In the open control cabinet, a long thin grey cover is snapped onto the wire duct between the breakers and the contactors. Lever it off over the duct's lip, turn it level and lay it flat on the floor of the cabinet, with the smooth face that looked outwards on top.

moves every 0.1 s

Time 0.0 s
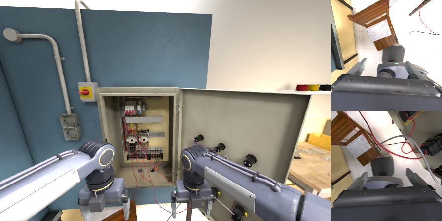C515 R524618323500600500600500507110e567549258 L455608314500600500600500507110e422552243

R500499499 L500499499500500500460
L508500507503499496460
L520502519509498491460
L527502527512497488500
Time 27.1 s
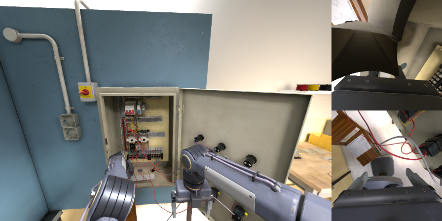C515 R524618323500600500600500507110e567549258 L445654396512592538484464592035e467577305

hold
L500501498
hold
hold
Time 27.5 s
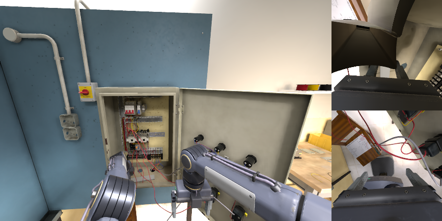C515 R524618323500600500600500507110e567549258 L445655396511592538484464592044e467577304

L499498496
L498493494
L498483491
L498475486
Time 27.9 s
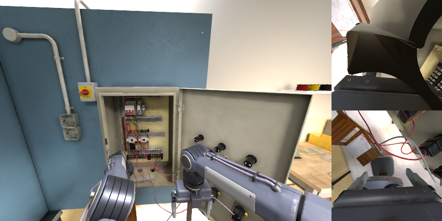C515 R524618323500600500600500507110e567549258 L445652394511592537485464592045e468574302

L499471480
L499468475
L500468472
L501469471e503480472
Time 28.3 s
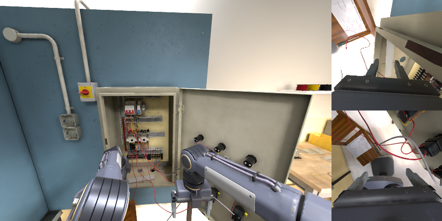C515 R524618323500600500600500507110e567549258 L445638384511592538485464592045e468565292

L501471470e503482471
L502472470e501483470
L502475472e499485472
L501479477e499489477
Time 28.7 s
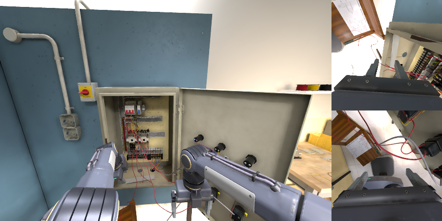C515 R524618323500600500600500507110e567549258 L445626372510592538485464592045e468557278

L501489486e500495488
Le500498496
hold
hold
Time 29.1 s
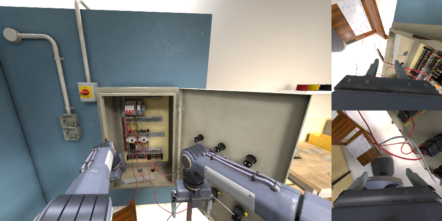C515 R524618323500600500600500507110e567549258 L446624369510592537485464592045e468556275

hold
hold
L499499499
hold
hold
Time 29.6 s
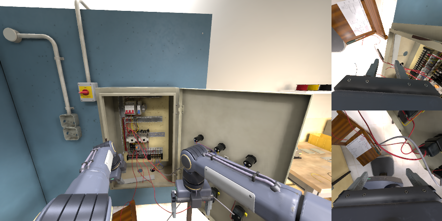C515 R524618323500600500600500507110e567549258 L445624369510592537485464592045e468556275

hold
hold
hold
hold
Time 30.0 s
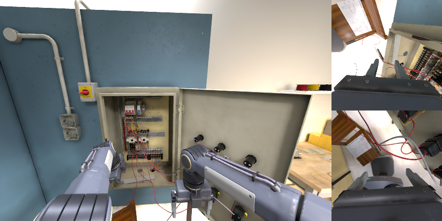C515 R524618323500600500600500507110e567549258 L445624369510592537485464592045e468556275

hold
hold
hold
hold
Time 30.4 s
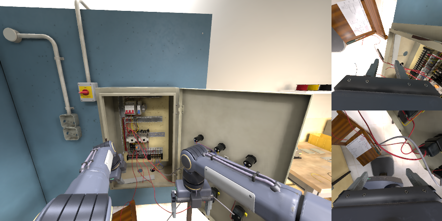C515 R524618323500600500600500507110e567549258 L445624369510592537485464592045e468556275

done
